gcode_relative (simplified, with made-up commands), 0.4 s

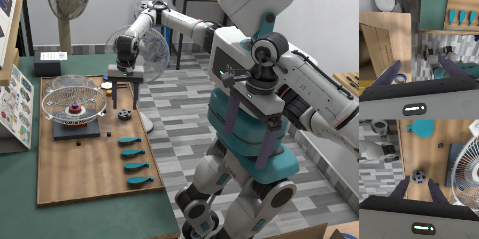R 371 -318 64, 0 0 -100, 94 -35 0, 64. L 281 279 307, 0 0 -100, 0 -100 0, 128. Base. Camera 788 803 865, -42 -70 -58, -89 45 10

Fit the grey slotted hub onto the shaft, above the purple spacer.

T1 G91 G1 X0.1 Y0.2 Z-12.0
